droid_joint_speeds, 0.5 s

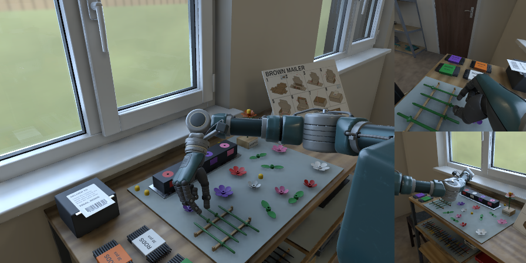R joints 73 7 -78 59 117 -90 -47, 469 119 850, -48 -14 -86, -30 95 1, 4, tips 15 33 124, 15 61 125, 6 44 74, -10 40 66, -21 39 60. Torso joints 619. Base. Camera -43 375 1329, 82 -40 -42, -45 -89 -3

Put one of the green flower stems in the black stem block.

[-0.04, -0.02, -0.01, -0.05, -0.03, 0.01, -0.05, 0.95, 0.000, 0.000, 0.000, 0.000, 0.000, 0.000, 0.000, 0.000, 0.000, 0.000, 0.000, 0.000, 0.000, 0.000, 0.000, 0.000, 0.000, 0.000, 0.000]
